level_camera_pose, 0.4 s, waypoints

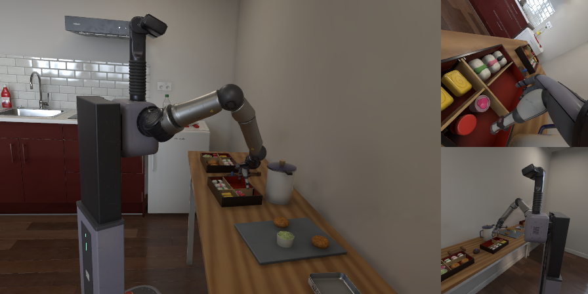R 136 483 1298, 3 100 9, -30 -8 95, 60, tips 13 -10 103, 13 89 104, 5 37 64, -8 34 55. Base. Camera 557, 2 25 97, 100 -7 0
R534621575503600509470492595060t500500500i500500500m500500500r500500500 B500500500

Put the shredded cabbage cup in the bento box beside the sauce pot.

R536617572503600507477494597045t500509501i500490501m500500499
